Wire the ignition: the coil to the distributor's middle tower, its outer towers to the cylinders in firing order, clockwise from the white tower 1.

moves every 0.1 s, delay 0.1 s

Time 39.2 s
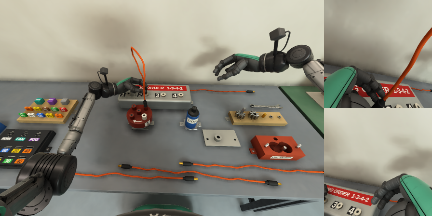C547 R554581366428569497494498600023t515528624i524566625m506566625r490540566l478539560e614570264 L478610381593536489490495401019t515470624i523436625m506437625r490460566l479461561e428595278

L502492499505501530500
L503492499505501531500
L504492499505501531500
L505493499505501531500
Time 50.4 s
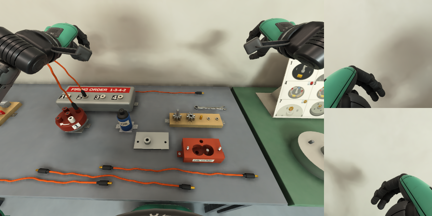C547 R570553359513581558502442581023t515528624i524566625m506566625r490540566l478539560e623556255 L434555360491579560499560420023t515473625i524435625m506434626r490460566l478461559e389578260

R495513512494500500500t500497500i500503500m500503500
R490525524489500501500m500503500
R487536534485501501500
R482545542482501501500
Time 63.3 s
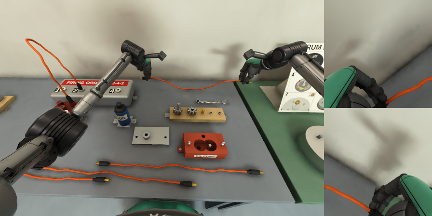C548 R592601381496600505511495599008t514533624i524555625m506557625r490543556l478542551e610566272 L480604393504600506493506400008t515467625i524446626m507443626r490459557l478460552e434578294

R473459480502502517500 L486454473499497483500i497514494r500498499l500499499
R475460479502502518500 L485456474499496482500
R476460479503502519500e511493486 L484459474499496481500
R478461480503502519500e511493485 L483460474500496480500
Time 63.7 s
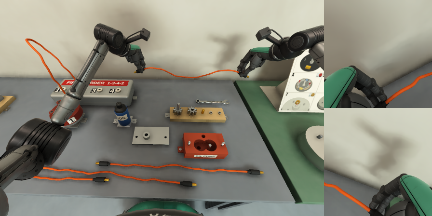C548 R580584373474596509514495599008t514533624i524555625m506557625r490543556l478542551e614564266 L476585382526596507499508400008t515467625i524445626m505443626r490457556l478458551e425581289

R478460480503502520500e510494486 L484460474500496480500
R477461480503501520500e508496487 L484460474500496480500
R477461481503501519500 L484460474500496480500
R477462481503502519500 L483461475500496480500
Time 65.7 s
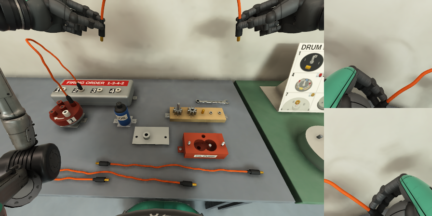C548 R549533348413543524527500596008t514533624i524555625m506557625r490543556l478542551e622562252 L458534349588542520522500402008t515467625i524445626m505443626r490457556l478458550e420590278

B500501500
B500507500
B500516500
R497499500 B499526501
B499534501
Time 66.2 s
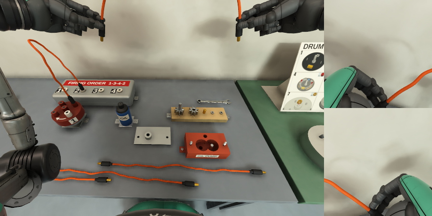C548 R549534348413542524527500596008t514533624i524555625m506557625r490543556l478542551e621562252 L458533349588543520522500402008t515467625i524445626m505443626r490457556l478458550e419590278

B499542501
B499548501
B498554502
B498558502
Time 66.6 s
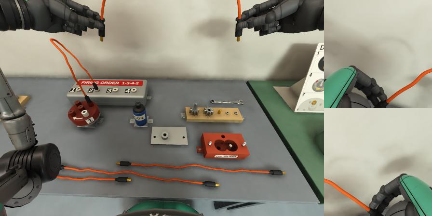C548 R549534348413543524527500596008t514533624i524555625m506557625r490543556l478542551e624562252 L458534349588543520522500402008t515467625i524445626m505443626r490457556l478458550e422590278

B498562502
B498563502
B498564502
B498563502
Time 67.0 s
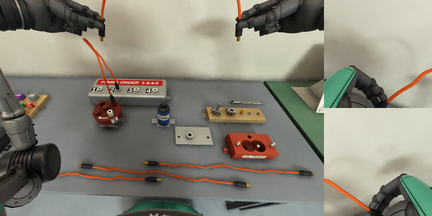C548 R549533348413543524527500596008t514533624i524555625m506557625r490543556l478542551e625562252 L458534349588542520522500402008t515467625i524445626m505443626r490457556l478458550e423590278

B498561501
B498557501
B499552501
B499545502
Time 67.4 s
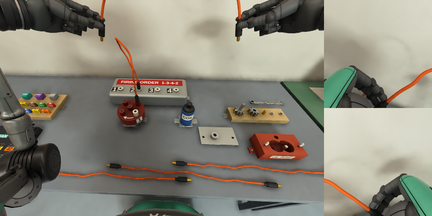C548 R549533348413543524527500596008t514533624i524555625m506557625r490543556l478542551e625562252 L458534349588542520522500402008t515467625i524445626m505443626r490457556l478458550e423590278

B499538501
B499530501
B499522501
B499512501
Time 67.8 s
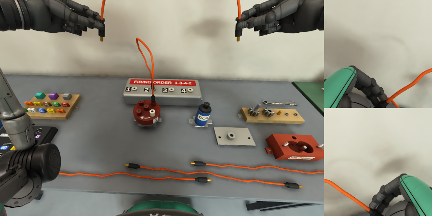C548 R549533348413543524527500596008t514533624i524555625m506557625r490543556l478542551e623562252 L458534349589542520522500402008t515467625i524445626m505443626r490457556l478458550e422590278

hold
hold
hold
hold
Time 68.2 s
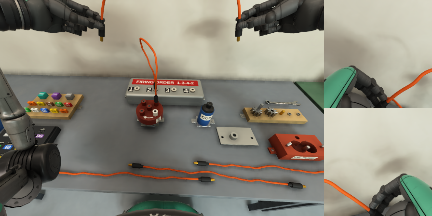C548 R549533348413543524527500596008t514533624i524555625m506557625r490543556l478542551e621562252 L458533349588542520522500402008t515467625i524445626m505443626r490457556l478458550e419590278

hold
hold
hold
hold
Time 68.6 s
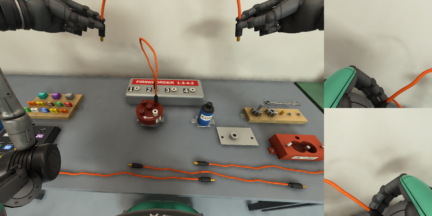C548 R549533348413543524527500596008t514533624i524555625m506557625r490543556l478542551e622562252 L458534349588542520522500402008t515467625i524445626m505443626r490457556l478458550e420590278

hold
hold
hold
R495504499500499501500 L499502500500501500500
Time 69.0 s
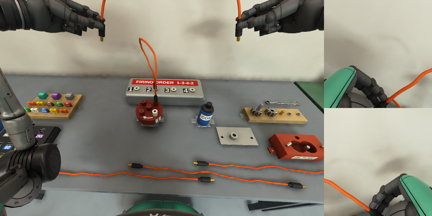C548 R549533348413543524527500596008t514533624i524555625m506557625r490543556l478542551e621562252 L458534349588542520522500402008t515467625i524445626m505443626r490457556l478458550e420590278

R489509497500498502500 L498505500500503500500
R479518495501497504500 L497509500500505500500
R471524493501496505500 L497513501500507501500
R463531492501495506500 L496516501500509501500
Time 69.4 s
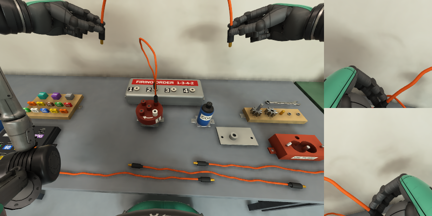C548 R543538346411539522524501597008t514533624i524555625m506557625r490543556l478542551e621565252 L457536349589543515517500401008t515467625i524445626m505443626r490457556l478458550e420591277

R460533491501494507500 L494518501500510501500
R458536490501494508500 L494519501500511501500
R458536490501494508500 L495519501500511501500
R458536490501494508500 L495519501500510501500
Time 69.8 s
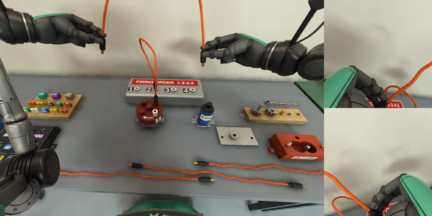C548 R527551342406530515516501599008t514533624i524555625m506557625r490543556l478542551e616575251 L455544349590544502503500400008t515467625i524445626m505443626r490457556l478458550e419592275

R458535491502494507500 L495519501500510501500
R459535491502494507500 L495519501500510501500
R460536491501494507500 L495519501500510501500
R465536493500495506500 L495519501500510501500
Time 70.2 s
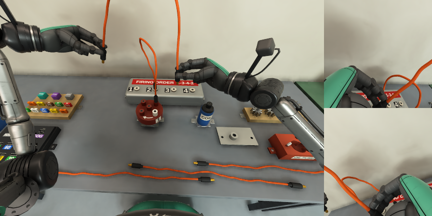C548 R510565338402519507507500600008t514533624i524555625m506557625r490543556l478542551e607587249 L453551349589545490489500401008t515467625i524445626m505443626r490457556l478458550e419593274

R472535495501497504500 L495519500500511501500
R479535497 L496519500501511501500
R485535499500499501500 L496519501500510501500
R489533500 L496518501500509501500
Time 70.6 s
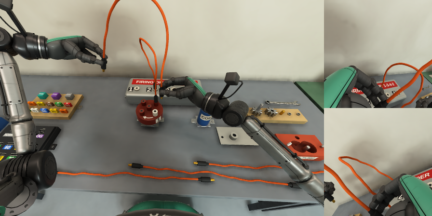C548 R499579335401514503503499600008t514533624i524555625m506557625r490543556l478542551e600594247 L451559349586546477474500403008t515467625i524445626m505443626r490457556l478458550e418593274

R491529501 L496515501500508501500
R493521501 L497511500500507501500
R496513500 L498507500
R498506500 L500503500500502500500e496498499
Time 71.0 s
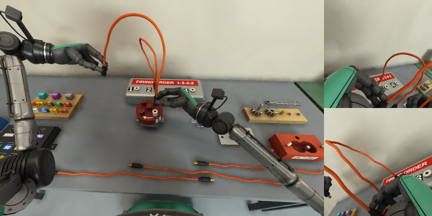C548 R495590335401514502502500600008t514533624i524555625m506557625r490543556l478542551e598596247 L450565349582547468464500407008t515467625i524445626m505443626r490457556l478458550e417591275

hold
hold
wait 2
R499501500
R498503500
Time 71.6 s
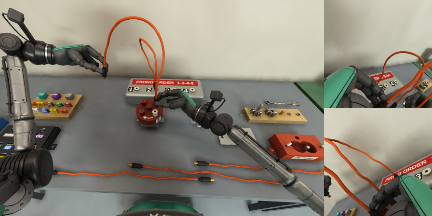C548 R495591335401514502502500600008t514533624i524555625m506557625r490543556l478542551e597597247 L450566349582547467463500407008t515467625i524445626m505443626r490457556l478458550e416591275

R498504500
R498504500501500501500
R498504500
R498504501
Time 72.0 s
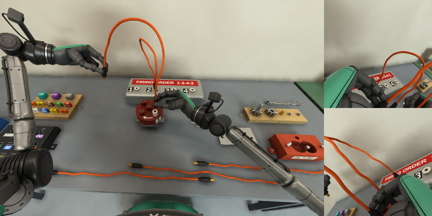C548 R494592335401513502502500600008t514533624i524555625m506557625r490543556l478542551e597597247 L450566349582547467463500407008t515467625i524445626m505443626r490457556l478458550e416591275

R498503501
R498504500
R498505500
R499506500
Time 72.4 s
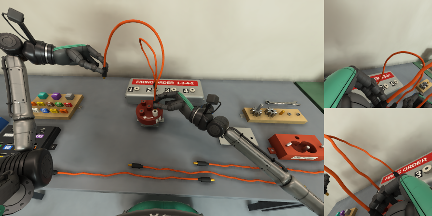C548 R493594336401513502502499600008t514533624i524555625m506557625r490543556l478542551e597597247 L450566349582547467463500407008t515467625i524445626m505443626r490457556l478458550e416591275

R500505500
R501505500
R500505500
R500506500
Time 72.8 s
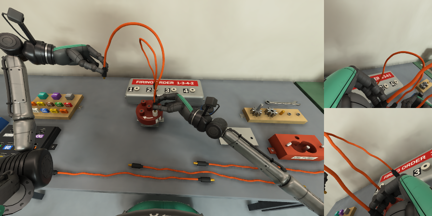C548 R493596336401513502502499600008t514533624i524555625m506557625r490543556l478542551e597597248 L450566349582547467463500407008t515467625i524445626m505443626r490457556l478458550e416591275

R500507500
R500508500500500500500
R500509500
R500510500
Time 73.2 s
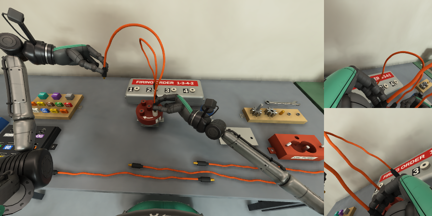C548 R493598336401512503502499600008t516533624i524555625m506557625r490543556l478542551e598596249 L450566349582547467463500407008t515467625i524445626m505443626r490457556l478458550e416591275

R500510500
R500500500500500500500
R500499499499500499500
hold
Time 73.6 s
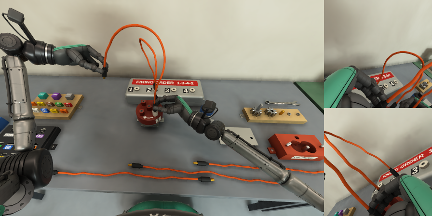C548 R493599336401512503503498600008t517533624i524556625m506557625r490543556l478542551e598595250 L450566349582547467463500407008t515467625i524445626m505443626r490457556l478458550e416591275

hold
hold
hold
Rt502528489i497485494m499486493
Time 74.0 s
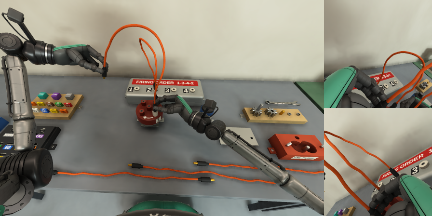C548 R493598336401512503503499600008t516533624i524555625m506557625r490543556l478542551e598596248 L450566349582547467463500407008t515467625i524445626m505443626r490457556l478458550e416591275

R500500499501500500500t505540479i495479490m499480488
R500500498503500499500t505542477i494478489m499478487
R499500498504500499500
R499501498505500499500i494477489
R499503499
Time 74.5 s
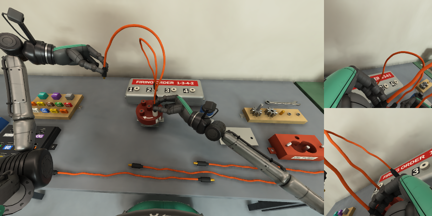C548 R493598336401513503503496600007t516534624i525555625m506557625r490543556l478542551e598595249 L450566349582547467463500407008t515467625i524445626m505443626r490457556l478458550e416591275

R500505499502500500500
R500507499502500500500t505542476m498477487
R500509499503500499500
R499510499503499499500
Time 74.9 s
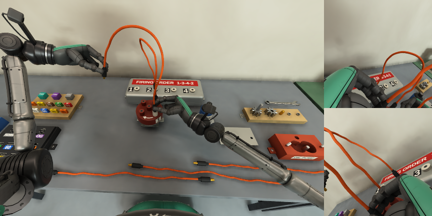C548 R493599335401512504503491600007t517534624i524555626m507557625r490543556l478542551e600593251 L450566349582547467463500407008t515467625i524445626m505443626r490457556l478458550e416591275

R499512499502499499500
R500513499502500498500
R500515499502500498500
R499516498502500498500
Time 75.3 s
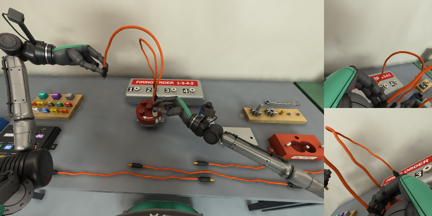C548 R493600335401511505503486599007t519535624i525557626m508558626r490543556l478542551e603589255 L450566349582547467463500407008t515467625i524445626m505443626r490457556l478458550e416591275

R499514498503500498500
R499516498t502541477i493474487
R499518498501499498500
R499519498
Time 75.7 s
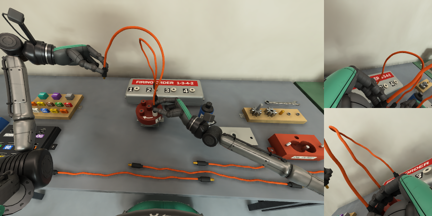C548 R493601335401511506504480598007t521537623i525558627m508558626r490543556l478542551e603587257 L450566349582547467463500407008t515467625i524445626m505443626r490457556l478458550e416591275

R498521498
R498522498
R498523498
R498525499
